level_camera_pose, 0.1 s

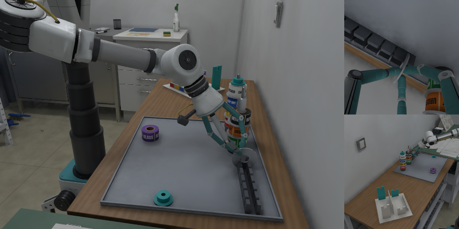R 188 394 618, 57 82 -7, 12 0 99, 6, tips 0 -8 200, 8 5 200, -8 6 199. Base. Camera 466, 0 42 91, 100 -1 0
R547598404557582493512500599006t500500500i500500500m500500500 B500500500

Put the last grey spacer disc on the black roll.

R547599404557582493512500599003i501500500m503497500
